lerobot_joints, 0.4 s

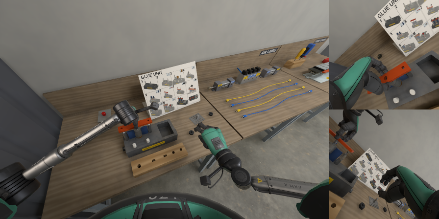R joints 20 74 -79 131 -66 -54 109, 365 -168 184, 70 11 -71, 65 31 69, 19, tips 15 30 124, 24 64 125, 6 64 125, -10 40 66, -22 39 59. L joints 29 37 -51 118 11 -94 74, 434 130 178, 0 -2 -100, -94 -35 1, 25, tips 15 -24 124, 24 -64 126, 6 -64 125, -10 -43 56, -22 -42 51. Torso joints 418. Base. Head -2 47. Camera 82 -3 657, 68 -2 -74, -3 -100 0
{"right_j1.pos": 19.7, "right_j2.pos": 73.9, "right_j3.pos": -79.3, "right_j4.pos": 131.1, "right_j5.pos": -65.7, "right_j6.pos": -54.2, "right_j7.pos": 108.7, "right_grip.pos": 20, "right_thumb_x.pos": 15.0, "right_thumb_y.pos": 29.6, "right_thumb_z.pos": 124.2, "right_index_x.pos": 23.9, "right_index_y.pos": 63.8, "right_index_z.pos": 124.9, "right_middle_x.pos": 6.5, "right_middle_y.pos": 64.1, "right_middle_z.pos": 125.3, "right_ring_x.pos": -9.8, "right_ring_y.pos": 40.1, "right_ring_z.pos": 66.2, "right_little_x.pos": -21.5, "right_little_y.pos": 39.4, "right_little_z.pos": 59.2, "left_j1.pos": 29.0, "left_j2.pos": 36.9, "left_j3.pos": -51.1, "left_j4.pos": 118.4, "left_j5.pos": 10.6, "left_j6.pos": -94.1, "left_j7.pos": 73.9, "left_grip.pos": 26, "left_thumb_x.pos": 14.5, "left_thumb_y.pos": -24.4, "left_thumb_z.pos": 124.3, "left_index_x.pos": 23.7, "left_index_y.pos": -64.1, "left_index_z.pos": 125.9, "left_middle_x.pos": 6.0, "left_middle_y.pos": -64.3, "left_middle_z.pos": 125.4, "left_ring_x.pos": -10.1, "left_ring_y.pos": -43.0, "left_ring_z.pos": 55.8, "left_little_x.pos": -22.2, "left_little_y.pos": -41.9, "left_little_z.pos": 50.9, "t1.pos": 418.4, "forward.pos": 0.0, "left.pos": 0.0, "turn_left.pos": 0.0, "pan.pos": -1.8, "tilt.pos": 47.1}

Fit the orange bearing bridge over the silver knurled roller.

{"right_j1.pos": 19.7, "right_j2.pos": 73.9, "right_j3.pos": -79.3, "right_j4.pos": 131.1, "right_j5.pos": -65.7, "right_j6.pos": -54.2, "right_j7.pos": 108.7, "right_grip.pos": 21, "right_thumb_x.pos": 14.9, "right_thumb_y.pos": 29.5, "right_thumb_z.pos": 124.2, "right_index_x.pos": 23.9, "right_index_y.pos": 63.8, "right_index_z.pos": 124.9, "right_middle_x.pos": 6.5, "right_middle_y.pos": 64.2, "right_middle_z.pos": 125.3, "right_ring_x.pos": -9.9, "right_ring_y.pos": 40.0, "right_ring_z.pos": 65.9, "right_little_x.pos": -21.5, "right_little_y.pos": 38.9, "right_little_z.pos": 59.2, "left_j1.pos": 28.6, "left_j2.pos": 36.8, "left_j3.pos": -51.4, "left_j4.pos": 117.9, "left_j5.pos": 10.1, "left_j6.pos": -93.4, "left_j7.pos": 74.1, "left_grip.pos": 10, "left_thumb_x.pos": 15.7, "left_thumb_y.pos": -42.5, "left_thumb_z.pos": 119.3, "left_index_x.pos": 22.3, "left_index_y.pos": -54.1, "left_index_z.pos": 122.9, "left_middle_x.pos": 6.1, "left_middle_y.pos": -56.3, "left_middle_z.pos": 121.8, "left_ring_x.pos": -10.2, "left_ring_y.pos": -43.2, "left_ring_z.pos": 55.7, "left_little_x.pos": -21.9, "left_little_y.pos": -42.2, "left_little_z.pos": 51.0, "t1.pos": 418.4, "forward.pos": 0.0, "left.pos": 0.2, "turn_left.pos": 0.0, "pan.pos": -1.8, "tilt.pos": 47.1}
